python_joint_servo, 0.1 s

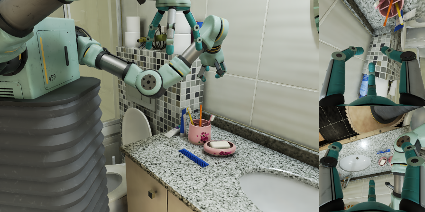R joints 117 14 -84 87 -110 129 121, 453 -22 458, 0 0 -100, 0 100 0, 142, tips 0 -82 147, 71 41 147, -71 41 147. L joints 63 -17 17 80 46 148 124, 587 324 321, 4 64 -76, -67 -55 -50, 48, tips 0 34 147, 27 -16 146, -26 -16 146. Torso joints 488. Camera 497 -658 506, -12 94 -32, 99 13 1
right.servo_j([2.050, 0.248, -1.472, 1.518, -1.919, 2.252, 2.110])
right.gripper.move(0.142)
right.move_thumb(0.000, -0.082, 0.147)
right.move_index(0.071, 0.041, 0.147)
right.move_middle(-0.071, 0.041, 0.147)
left.servo_j([1.103, -0.288, 0.290, 1.392, 0.803, 2.585, 2.162])
left.gripper.move(0.048)
left.move_thumb(0.000, 0.034, 0.147)
left.move_index(0.027, -0.016, 0.146)
left.move_middle(-0.026, -0.016, 0.146)
torso.move(0.488)

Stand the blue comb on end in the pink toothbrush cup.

left.servo_j([0.891, -0.260, 0.065, 1.530, 1.065, 2.545, 2.198])
left.gripper.move(0.051)
left.move_index(0.029, -0.017, 0.147)
left.move_middle(-0.029, -0.017, 0.147)
